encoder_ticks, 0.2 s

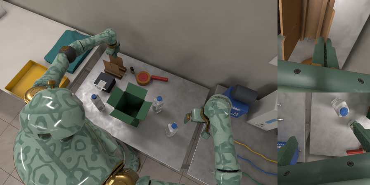R joints 108 60 -88 103 144 -127 54, 456 -322 1131, -1 0 -100, -57 82 1, 110. L joints 75 40 -79 52 108 -94 -35, 578 385 878, -1 -2 -100, 97 25 -1, 2. Torso joints 358. Base. Camera 148 -248 1887, 29 28 -91, 66 -75 -2
3281,2731,1051,3220,3691,607,2667,110,2899,2502,1152,2645,3276,979,1645,2,358,0,0,2048

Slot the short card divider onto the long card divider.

3282,2731,1051,3220,3691,607,2667,110,2908,2512,1152,2666,3281,967,1661,0,358,0,0,2048
